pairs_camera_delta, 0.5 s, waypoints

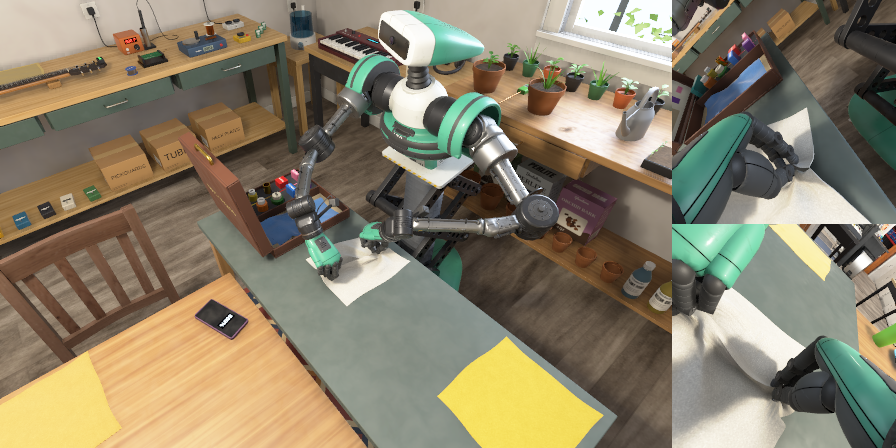R -14 143 1189, 2 73 69, 63 52 -58, 0, tips 15 41 126, 23 52 126, 5 51 126, -10 42 56, -22 42 51. L 126 78 1251, 3 72 70, 63 53 -57, 0, tips 14 -41 123, 25 -51 125, 6 -52 124, -10 -43 56, -22 -42 51. Base. Camera 1717, -4 -73 -68

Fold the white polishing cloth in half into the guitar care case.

R: position x=-3 y=-32 z=-27 rotation rx=-0.2 ry=+0.4 rz=-0.4 thumb thumb_x=+3 thumb_y=+30 thumb_z=-13 index index_x=-3 index_y=-15 index_z=-6 middle middle_x=-1 middle_y=-15 middle_z=-8 ring ring_x=+0 ring_y=+0 ring_z=+0 little little_x=+1 little_y=-1 little_z=+0 | L: position x=-8 y=-34 z=-24 rotation rx=-0.4 ry=+0.6 rz=+0.1 thumb thumb_x=+4 thumb_y=-20 thumb_z=-9 index index_x=-5 index_y=+13 index_z=-5 middle middle_x=+0 middle_y=+10 middle_z=-5 ring ring_x=+0 ring_y=+0 ring_z=+0 little little_x=+0 little_y=+0 little_z=+0 | base forward=+0 left=+0 turn_left=+0.0
